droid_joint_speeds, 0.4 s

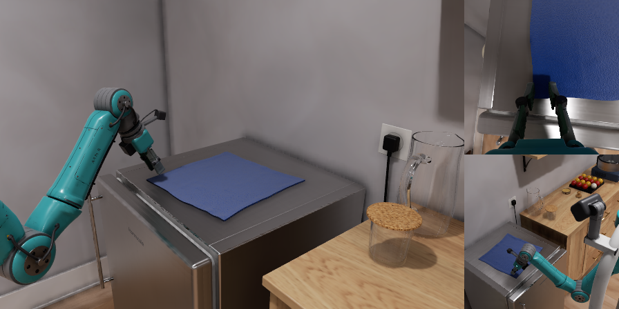R joints -25 19 116 -8 -108 13, 855 222 37, 46 7 -88, 13 -99 -1, 26. Camera 398 -729 482, 57 74 -37, 79 -61 0

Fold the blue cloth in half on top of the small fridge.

[-0.03, -0.02, 0.01, -0.05, 0.01, 0.01, 0.73]
